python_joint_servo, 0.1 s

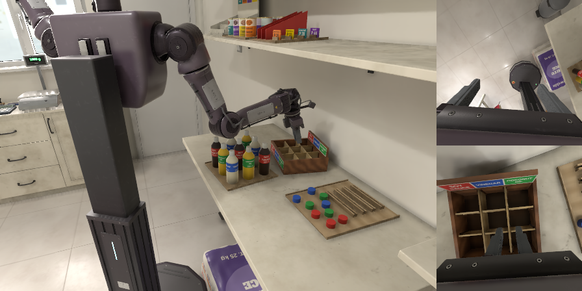R joints 8 18 37 81 -16 -85 48, 439 -593 136, 9 -25 -96, -94 -33 0, 24. L joints -18 137 32 109 -79 44 135, 434 297 506, 0 0 -100, 0 -100 0, 110. Torso joints 935. Base. Camera -745 -555 647, 87 25 -42, 26 -97 -4
right.servo_j([0.143, 0.318, 0.651, 1.413, -0.274, -1.481, 0.830])
right.gripper.move(0.024)
left.servo_j([-0.310, 2.396, 0.565, 1.900, -1.371, 0.761, 2.350])
left.gripper.move(0.110)
torso.move(0.935)
base.move(0.000, 0.000, 0.000)

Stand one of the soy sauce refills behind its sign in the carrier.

right.servo_j([0.018, 0.257, 0.625, 1.614, -0.238, -1.518, 0.884])
right.gripper.move(0.040)
left.servo_j([-0.307, 2.395, 0.565, 1.902, -1.372, 0.762, 2.351])
